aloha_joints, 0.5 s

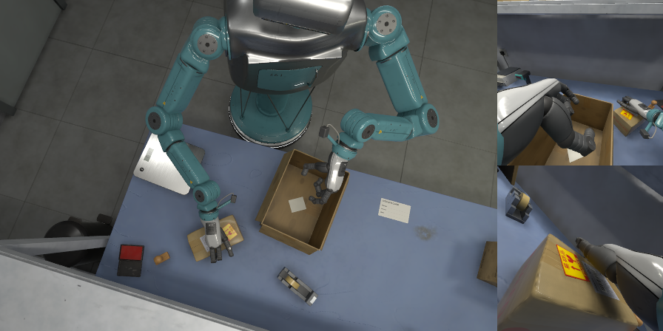R joints 54 40 -48 86 6 -41 55, 713 -280 46, 41 -1 -91, 91 -1 41, 0, tips 64 96 80, 23 81 105, 5 84 111. L joints 79 29 -53 126 40 -84 100, 553 11 284, 12 -66 -74, -98 -17 0, 39, tips 16 -10 114, 15 -84 116, 6 -44 74. Torso joints 129. Camera 665 -159 1128, -21 1 -98, 7 100 -1
[1.381, 0.515, -0.923, 2.196, 0.694, -1.474, 1.747, 0.40, 0.016, -0.010, 0.114, 0.015, -0.084, 0.116, 0.006, -0.044, 0.074, 0.944, 0.703, -0.842, 1.504, 0.103, -0.709, 0.960, 0.00, 0.064, 0.096, 0.080, 0.023, 0.081, 0.105, 0.005, 0.084, 0.111, 0.129]

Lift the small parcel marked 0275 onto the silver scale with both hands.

[1.382, 0.514, -0.923, 2.196, 0.693, -1.475, 1.748, 0.40, 0.015, -0.011, 0.114, 0.015, -0.084, 0.116, 0.006, -0.044, 0.074, 0.932, 0.719, -0.846, 1.533, 0.097, -0.720, 0.976, 0.00, 0.064, 0.095, 0.080, 0.023, 0.080, 0.105, 0.004, 0.082, 0.110, 0.129]
